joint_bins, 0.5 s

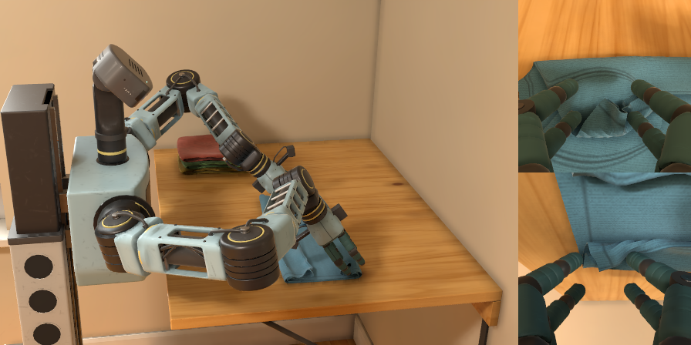R joints 103 45 -96 115 -114 77 163, 544 -138 38, 58 0 -82, 1 100 0, 41, tips 18 -28 131, 19 29 131, -19 29 131, -19 -29 131. L joints 120 52 -115 133 -125 71 0, 503 152 45, 73 0 -69, 0 -100 0, 49, tips 19 33 131, 19 -33 131, -19 -33 131, -19 33 131. Torso joints 464. Base. Camera 102 -1474 835, 16 90 -39, 98 -17 1

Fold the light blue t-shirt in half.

132 124 134 117 144 134 117 95 128 128 128 128 128 128 128 128 128 128 128 128 137 126 135 111 165 126 104 115 128 128 128 128 128 128 128 128 128 128 128 128 129 128 128 128
